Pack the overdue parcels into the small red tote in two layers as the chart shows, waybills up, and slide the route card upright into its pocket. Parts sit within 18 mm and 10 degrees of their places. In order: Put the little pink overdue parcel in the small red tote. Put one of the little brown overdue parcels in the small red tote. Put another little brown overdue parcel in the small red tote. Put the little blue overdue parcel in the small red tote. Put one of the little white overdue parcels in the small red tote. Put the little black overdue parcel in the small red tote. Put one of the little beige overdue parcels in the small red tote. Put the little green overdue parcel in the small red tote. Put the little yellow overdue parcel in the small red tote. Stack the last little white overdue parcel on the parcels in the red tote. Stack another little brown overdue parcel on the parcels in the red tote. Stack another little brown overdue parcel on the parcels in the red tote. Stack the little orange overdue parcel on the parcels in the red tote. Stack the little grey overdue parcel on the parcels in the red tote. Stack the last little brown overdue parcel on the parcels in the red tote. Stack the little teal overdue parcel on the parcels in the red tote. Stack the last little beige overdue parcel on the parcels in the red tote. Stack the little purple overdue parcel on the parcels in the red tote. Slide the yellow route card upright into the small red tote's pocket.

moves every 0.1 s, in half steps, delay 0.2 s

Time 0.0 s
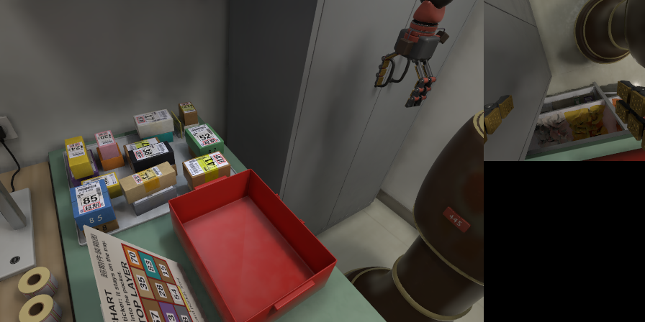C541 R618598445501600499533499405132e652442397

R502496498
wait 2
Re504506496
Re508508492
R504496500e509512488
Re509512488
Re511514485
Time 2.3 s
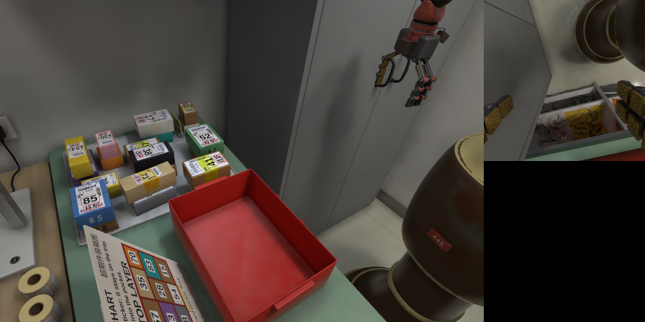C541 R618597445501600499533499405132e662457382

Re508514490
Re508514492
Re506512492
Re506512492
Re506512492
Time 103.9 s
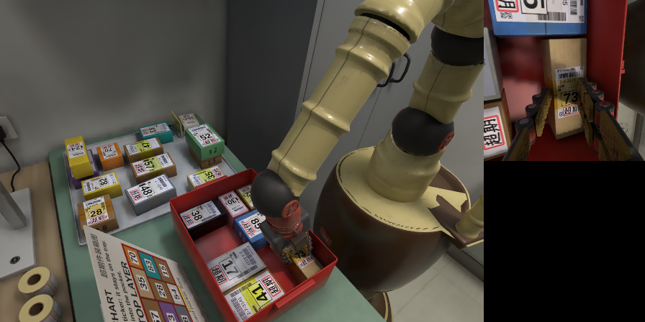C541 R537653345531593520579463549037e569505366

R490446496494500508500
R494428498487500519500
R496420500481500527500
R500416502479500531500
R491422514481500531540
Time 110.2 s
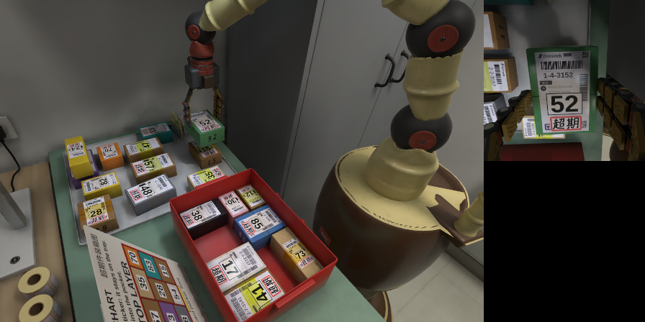C541 R474625449500600500586500551090e558505416

R514486417500538500500
R516498417498540500500
R514500417498540500500
R514498415498540500500
R516498415498538500500
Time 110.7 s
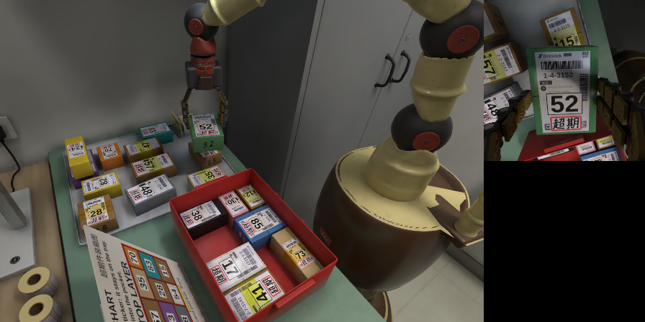C541 R477619429500600501598500520090e566499407

R516498415498538500500
R518498415498540500500
R516498415498540500500
R516498417498540500500
R516500417498538500500
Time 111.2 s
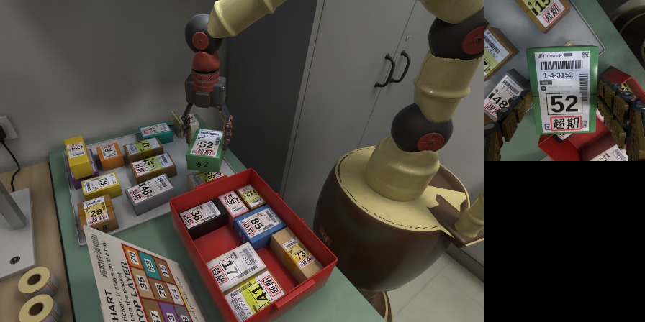C541 R480620408500600501599500485090e570497400

R514498417498538500500
R516498417498540500500
R516498417498540500500
R516500417498538500500
R514498417498538498500
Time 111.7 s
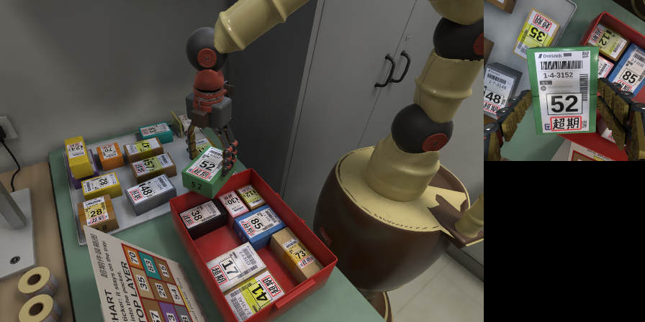C541 R484621387500600501587500451090e573496393

R514498417498540498500
R514498419498540500500
R515500427498536500500
R513498437498530500500
R510498454498522500500
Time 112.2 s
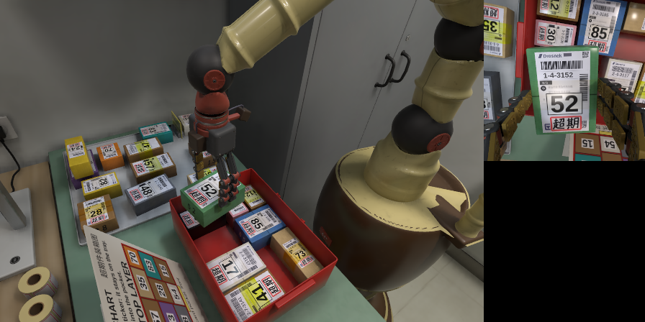C541 R487622366500600501565500424090e574496386

R507496468498516500500
R503496486
hold
hold
hold
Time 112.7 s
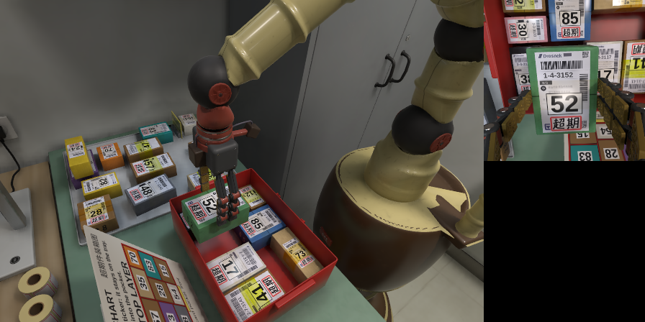C541 R489622356500600500553500415090e574496383

hold
R500496504
R500498506
hold
hold
hold
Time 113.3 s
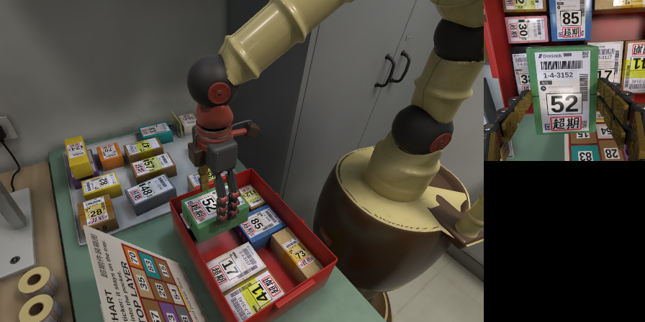C541 R489622357500600500553500415090e573496383

R500504500
R498518500
R498538500
R500550502
R502558502
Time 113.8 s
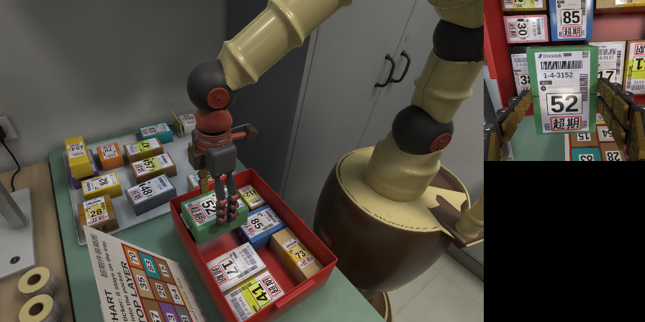C541 R488625357500600500553500415090e572497382

R502560502
R502562502
R502562502
R502556502
R502546502
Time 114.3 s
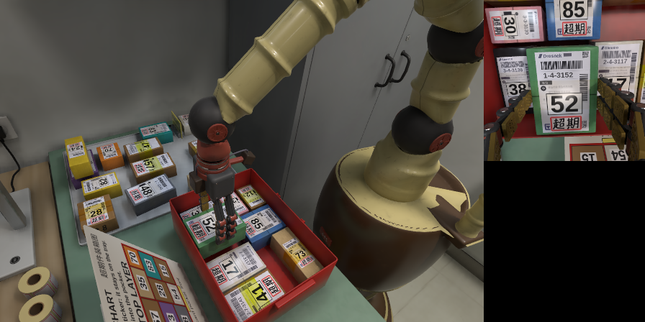C541 R488641356501600500553500415090e565502380

R502534502
R502526504500500500514
R502514504500500500505
hold
hold
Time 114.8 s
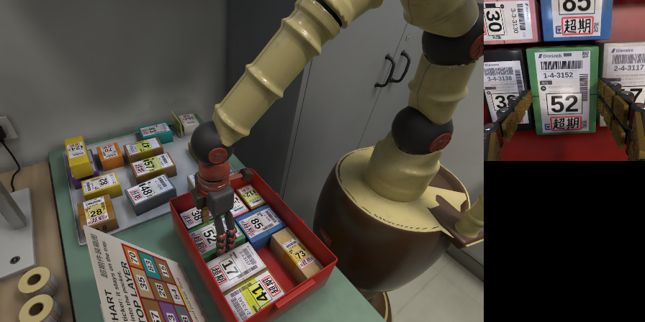C541 R488652357501600500553500415090e558507378

hold
hold
hold
hold
R502474502
R502446502
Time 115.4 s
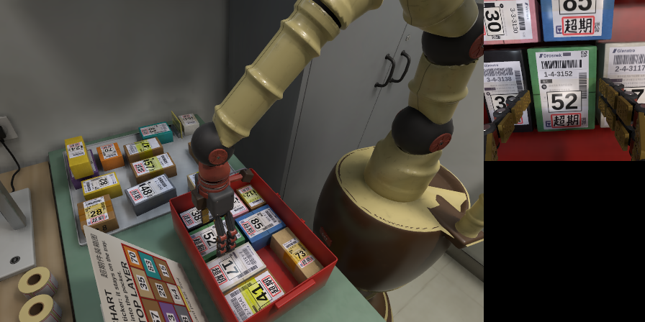C541 R488653357501600500553500415095e558507378

R500414500
R498400504500502500468
R478400511498510504500
R459416522494518508500
R437450533492528510500
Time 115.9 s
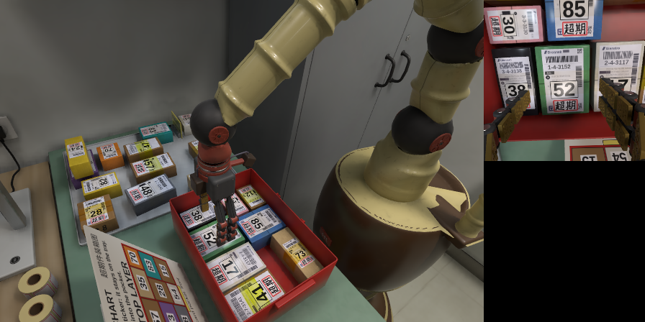C541 R488638357500600500553500415095e566501380

R428480539495534512500
R422498540495534514500
R422498540495534516500
R424496541497536518500
R424496539499536518500
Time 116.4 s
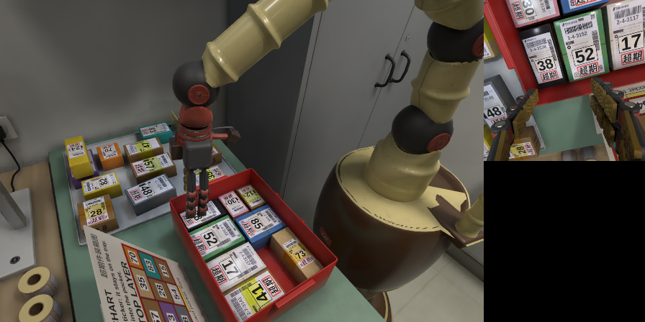C541 R473627364490599496531499405069e565500385

R424498539499536518500
R422498540499536520500
R424498539501536520500
R424496539503534518500
R424496539503534518500
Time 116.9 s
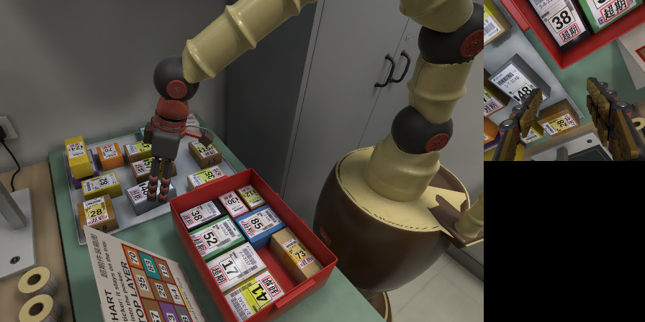C541 R453628374476597500500499400063e558504387

R422496540505536518500
R424498539505536518500
R424498539507536518500
R424498539509536518500
R424496539509536518500
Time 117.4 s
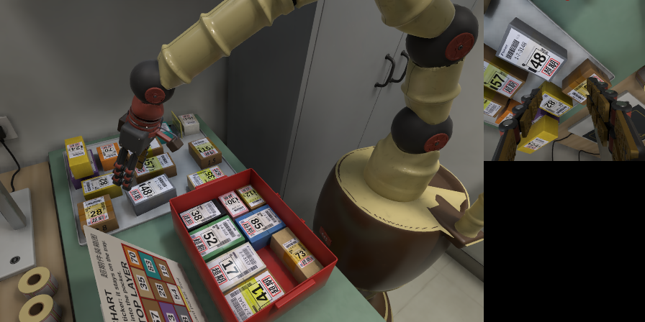C541 R433627384464593512469500405063e548510387

R426498539509536518500
R426498539511534518500
R426498539513534515500
R424496537513536515500
R426496537513536513500
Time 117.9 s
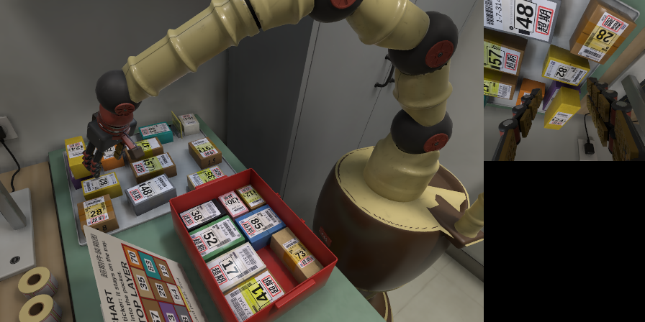C541 R413628394459586530441500419063e536522385

R428496537515534513500
R434496535515530511500
R443498529512526509500
R459496522510520508500
R473496513508514508500
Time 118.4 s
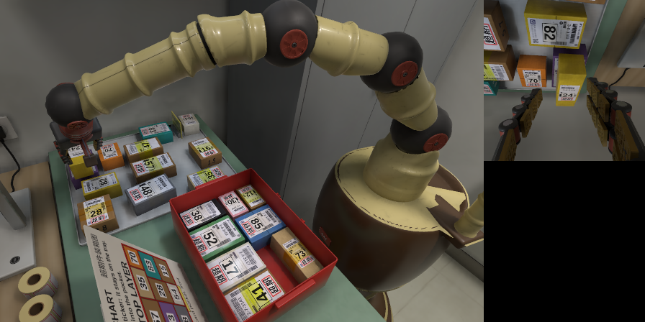C541 R394628404463578551419501441063e519541382

R488494507
R500496500502502502500
hold
hold
R502498500
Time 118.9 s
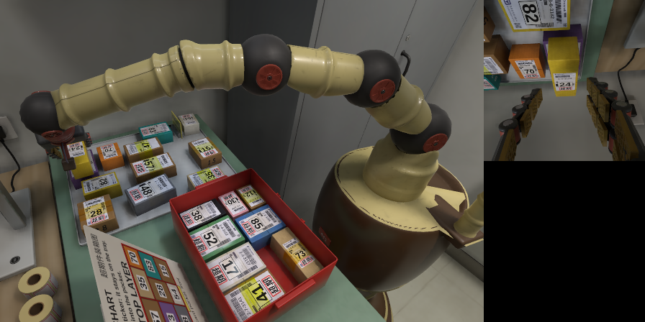C541 R387628408467573559413501450063e512553381

hold
R504496500
hold
R504496498
R504496498
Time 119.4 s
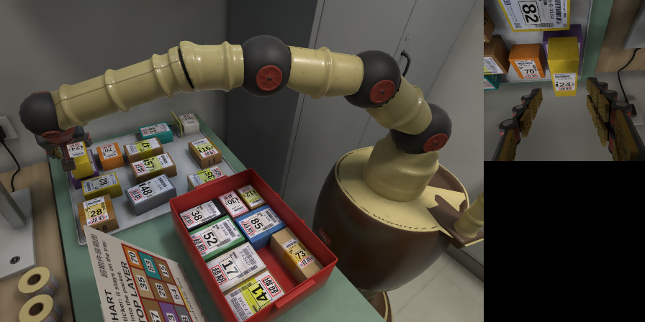C541 R387628407467573559413501450063e512553381

hold
hold
R497510512
R489524523
R485538533
R483538533
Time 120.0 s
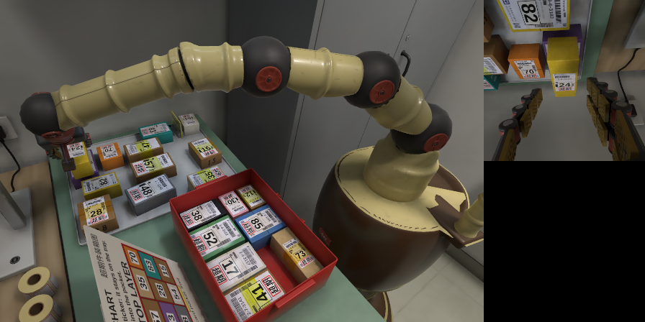C541 R386629409467573559413501450063e512554381

R486536535
R485532533500500502500
R487532531
R489532529500500502483
R491528524
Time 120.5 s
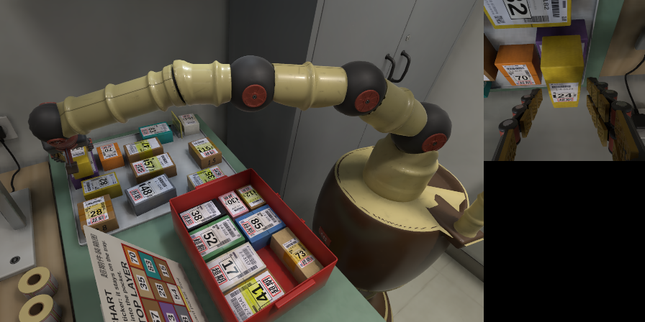C541 R381640417467574559413501451063e507564385

R493520518
R498510510
hold
hold
R506494498
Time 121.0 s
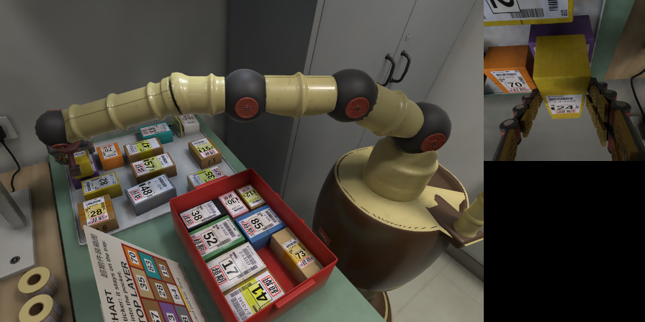C541 R378646422466573559413500451059e505572388

hold
hold
R504496500500500500493
R504496500500500500504
hold
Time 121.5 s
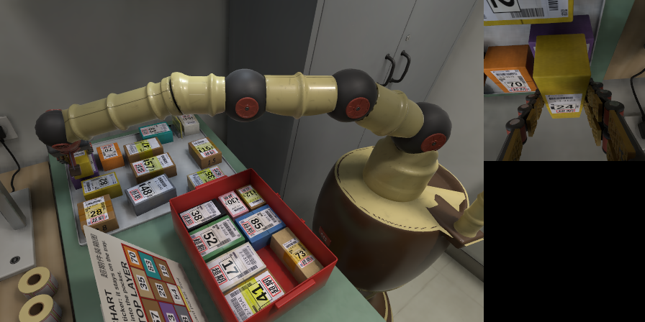C541 R378646422467573559413500451052e505572387

hold
hold
hold
R508494498
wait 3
R506472500
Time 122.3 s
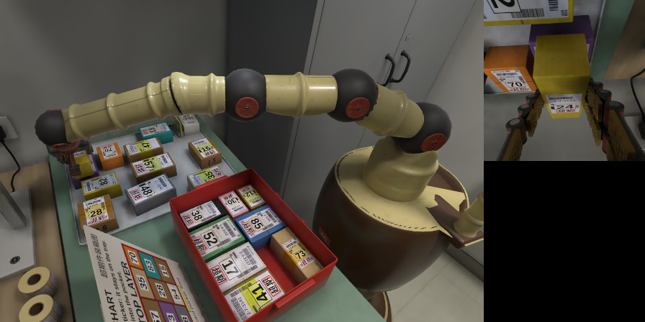C541 R378646422467573559413500451052e505572387

R512452501
R534444506
R563456513
R585470520
R599482526500500498500
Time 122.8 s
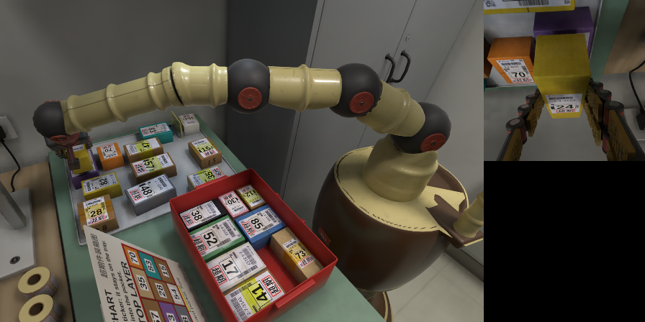C541 R380640422466573559413500450052e507564388

R607494529500500498500
R609498529500500498500
R609496527500500498500
R609496527
R609494527500500498500
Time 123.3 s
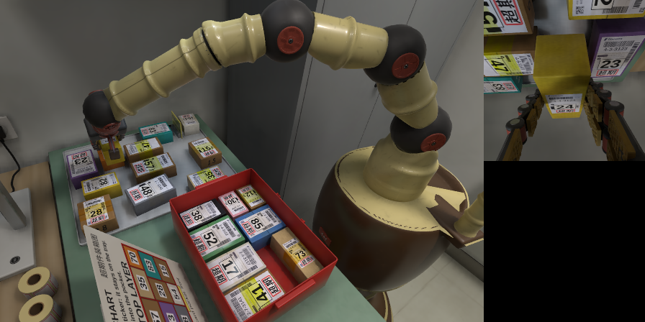C541 R405636429465573559414499449052e524538391

R609496529
R609496529500500498500
R607496527
R607494527502500498500
R607494529
